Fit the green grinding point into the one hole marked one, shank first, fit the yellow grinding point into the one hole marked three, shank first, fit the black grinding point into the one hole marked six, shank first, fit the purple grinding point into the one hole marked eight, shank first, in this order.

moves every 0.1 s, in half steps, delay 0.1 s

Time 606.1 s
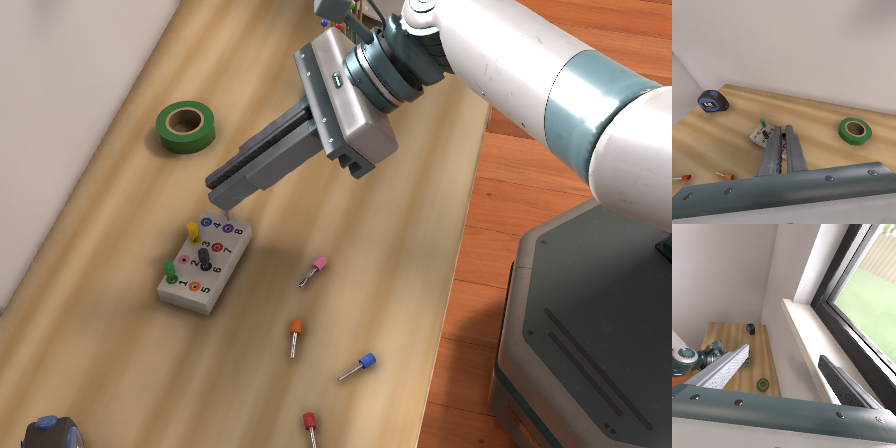C552 R473571447445551434418484555128e507582563 L468661387420557481476500597008e564594331

L505504490e474436522
L504506494e486474516
L503508497e491486512
L502510499e490490514
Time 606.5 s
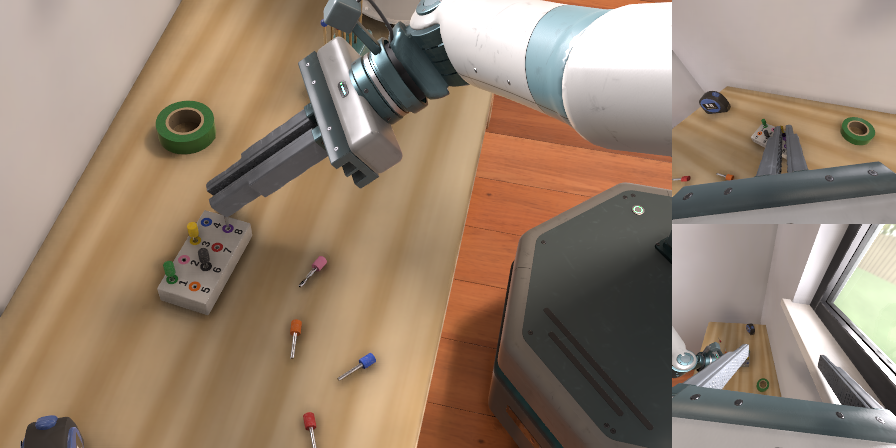C552 R472571447445551434418484555128e507582563 L469662386419555480476500597008e558579336

L503510501e490490514
L503512501e489492517
L502512499e488490519
L504512499e488488519
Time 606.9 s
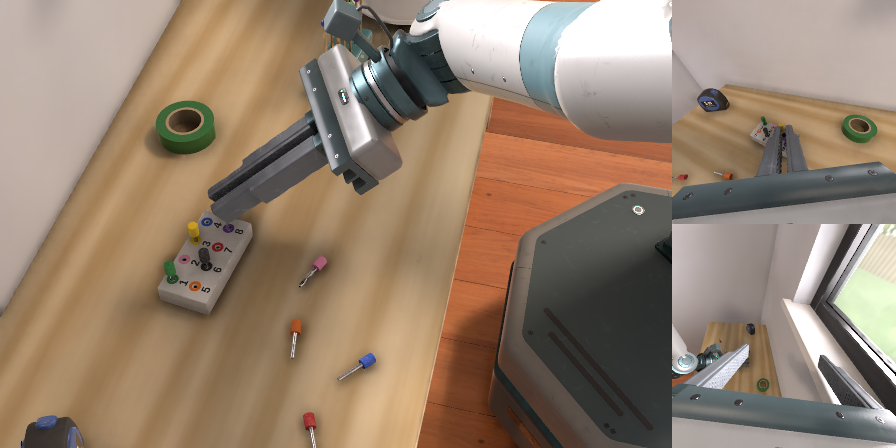C552 R473571447445551434418484555128e507582563 L469664386419555480476500597008e556578338

L504510499e491492516
L504508499e492496513
L502504499
hold
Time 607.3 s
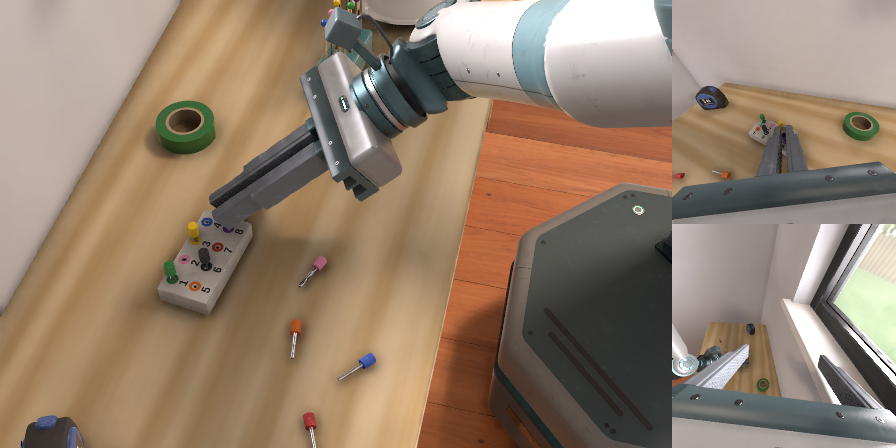C552 R473571447445551434418484555128e507582563 L469666386419555480476500597008e555576340

hold
hold
L502498499500500500510
L502498499500500500509
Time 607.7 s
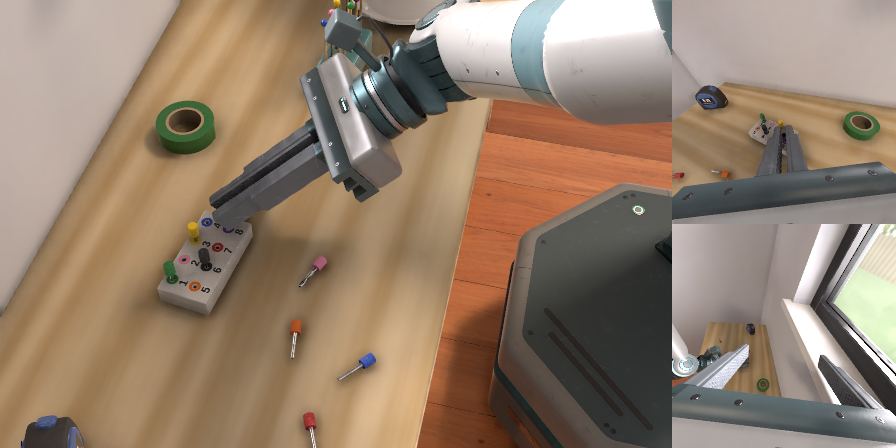C552 R473571447445551434418484555128e507583562 L469666386419555480476500597008e554575341

L502496499
L503494501
L504490501
L504486501
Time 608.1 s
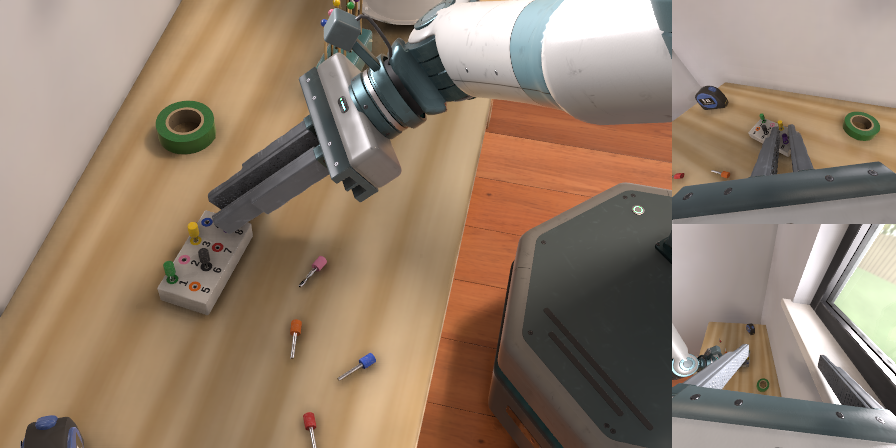C552 R472571447445551434418484555128e507583562 L469666386419555480476500597017e554575341

L502480499
L502474499
L506462500e499472498
L513450502500500500540e502460493
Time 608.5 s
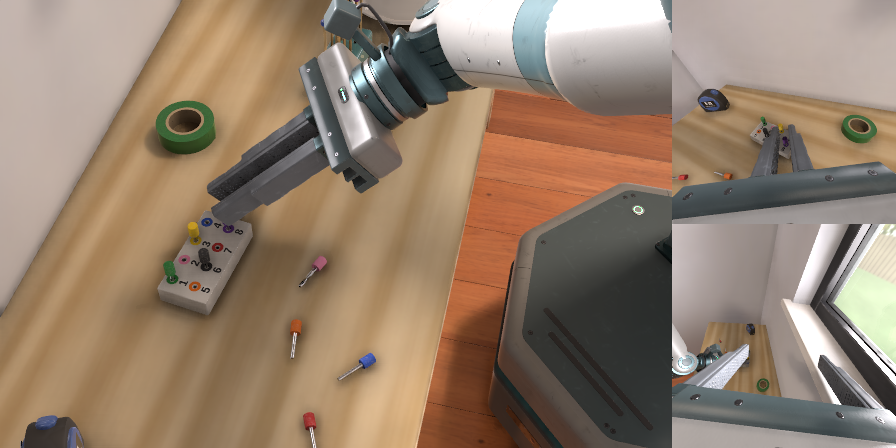C552 R473571447445551434418484555128e507583562 L469663386419556480476500597017e554574340

L530432506500500500540e505446490
L546424509500500500540e508442487
L559414515500500500540e511436483
L565416515500500500534e511438490
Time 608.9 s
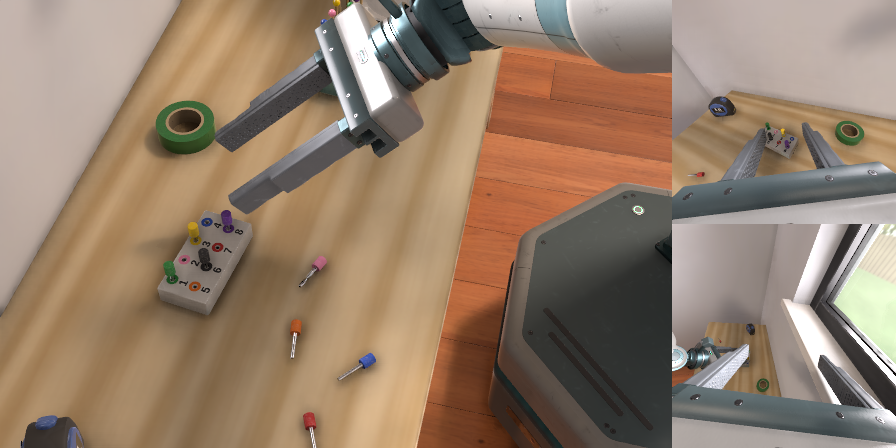C552 R472571447445551434418484555128e507582563 L474651388419555480476500597081e555565338

L558426513e511446490
L546444509e508458497
L527466505
hold
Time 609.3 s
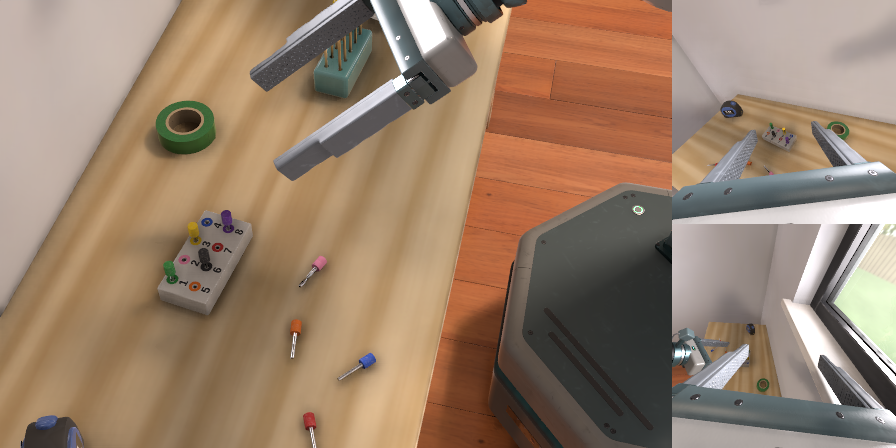C552 R473571447445551434418484555128e507583562 L483640390419556480476500597100e557555336

hold
hold
hold
hold
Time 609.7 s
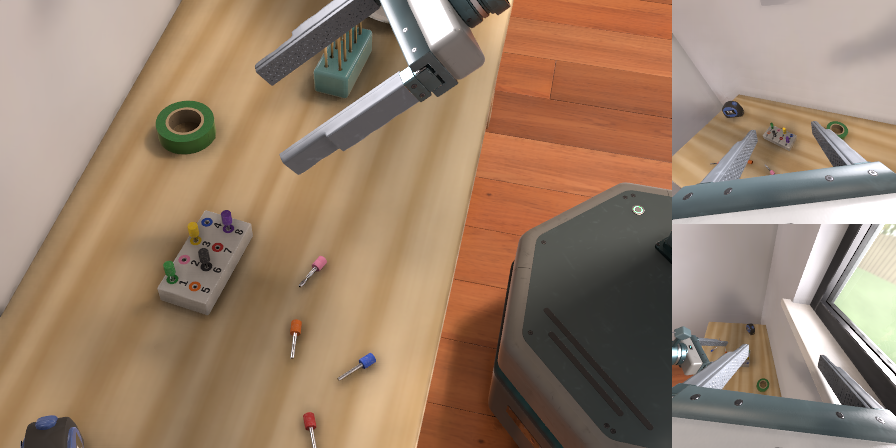C552 R472571447445551434418484555128e507583562 L484639390419556480476500597100e558553336

hold
hold
hold
hold
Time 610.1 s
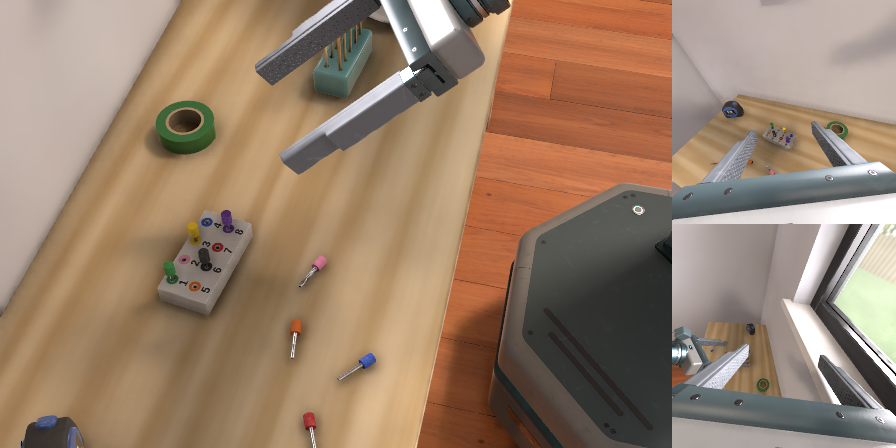C552 R473571447445551434418484555128e507583562 L484639390419556480476500597100e558553336

done
